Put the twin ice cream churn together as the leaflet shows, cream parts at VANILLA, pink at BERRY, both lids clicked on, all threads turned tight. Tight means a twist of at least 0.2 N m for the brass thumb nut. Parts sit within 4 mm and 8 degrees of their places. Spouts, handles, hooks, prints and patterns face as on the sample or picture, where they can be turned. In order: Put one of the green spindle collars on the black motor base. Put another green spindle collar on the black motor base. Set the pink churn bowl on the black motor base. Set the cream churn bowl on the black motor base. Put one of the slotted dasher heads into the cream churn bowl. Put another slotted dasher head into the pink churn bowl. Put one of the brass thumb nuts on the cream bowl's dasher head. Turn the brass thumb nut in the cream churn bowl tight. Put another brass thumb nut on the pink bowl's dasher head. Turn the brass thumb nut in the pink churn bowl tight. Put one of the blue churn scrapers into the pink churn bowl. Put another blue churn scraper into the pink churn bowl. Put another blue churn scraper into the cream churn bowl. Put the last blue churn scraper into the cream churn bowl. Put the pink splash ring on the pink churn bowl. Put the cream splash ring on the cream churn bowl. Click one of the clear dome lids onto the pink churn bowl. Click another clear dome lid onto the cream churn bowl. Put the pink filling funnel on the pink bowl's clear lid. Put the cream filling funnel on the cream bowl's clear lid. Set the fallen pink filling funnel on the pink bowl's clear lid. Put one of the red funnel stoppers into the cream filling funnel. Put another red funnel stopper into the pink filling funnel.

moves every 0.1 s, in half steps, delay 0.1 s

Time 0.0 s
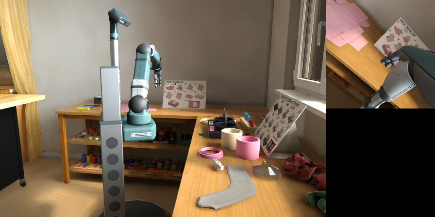C511 R490550761500600500517500599096t515488623i521606624m504606625e473486646

hold
R500498500
R500492500e500492500
R500484500e500484500
R500476500e500474500
R500470500e500468500
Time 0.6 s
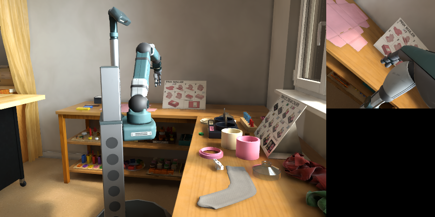C511 R490547761500600500517500599096t515488623i521606624m504606625e473483646

R500462500e500460500
R500456497e500456500
R500448497e500456497
R500446500e499458499
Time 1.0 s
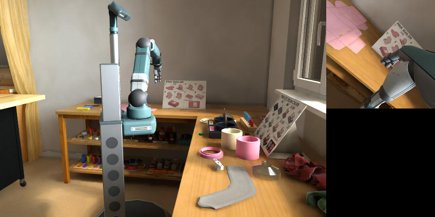C511 R490538761500600500517500599096t515488623i521606624m504606625e473474645

R501452501e500458500
R500456500e500458500
R500460500e500458500
R500456500e500458500
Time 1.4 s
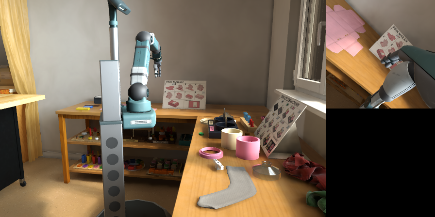C511 R490528761500600500517500599096t515488623i521606624m504606625e473465645

R500460500e500458500
R499458499e500458500
R499460499e500458500
R500456500e500458500
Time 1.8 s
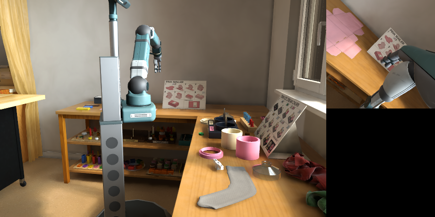C511 R490519761500600500517500599096t515488623i521606624m504606625e473456645

R501460499e500458500
R501460499e500458500
R500458500e500458500
R500456500e500458500
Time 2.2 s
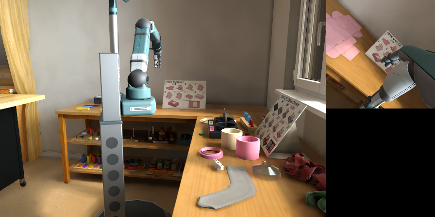C511 R490510761500600500517500599096t515488623i521606624m504606625e473447645

R500460500e500458500
R500458500e500458500
R500458500e500458500
R500456500e500458500
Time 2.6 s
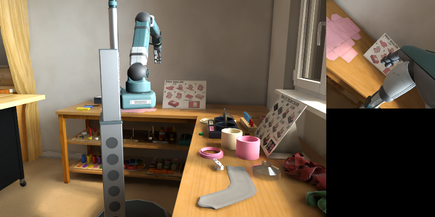C511 R490501761500600500517500599096t515488623i521606624m504606625e473438646

R501456499e500458500
R501458499e500458500
R499460499e500458500
R499460499e500458500
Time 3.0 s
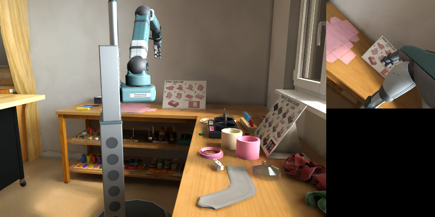C511 R490492761500600500517500599096t515488623i521606624m504606625e473429645

R500460500e500458500
R500458500e500458500
R500456500e500458500
R500456500e500458500
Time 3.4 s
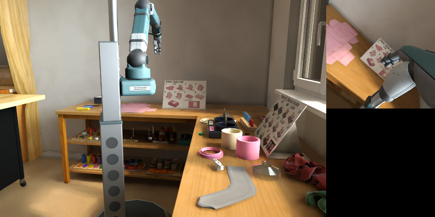C511 R490483761500600500517500599096t515488623i521606624m504606625e473420645

R500458500e500458500
R501460499e500458500
R501460499e500458500
R500464500e500458500
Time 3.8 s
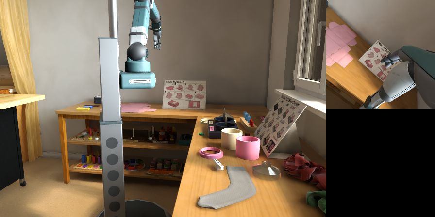C511 R490474761500600500517500599096t515488623i521606624m504606625e473411645

R500470500e500460503
R500480500e500472500
R500488500e500486500
hold
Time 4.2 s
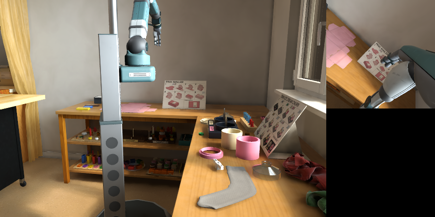C511 R490469761500600500517500599096t515488623i521606624m504606625e473405646

hold
hold
Rm500498500
Ri498500500m500481499
Ri496500500m500456485
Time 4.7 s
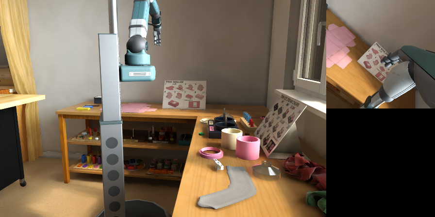C511 R490468761500600500517500599096t515488623i521606624m504602625e473405646

Ri495500500m501444462
Rm502457456
Ri498500500m502481467
Rm501495486
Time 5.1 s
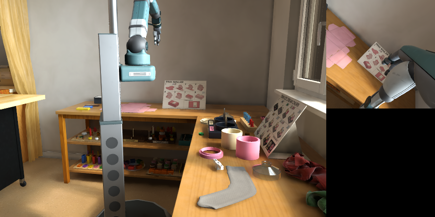C511 R490468761500600500517500599071t515488623i516604624m506544582e473405646

Rm501498493
Rm500500495
Rm500500496 B500500503
B499500511
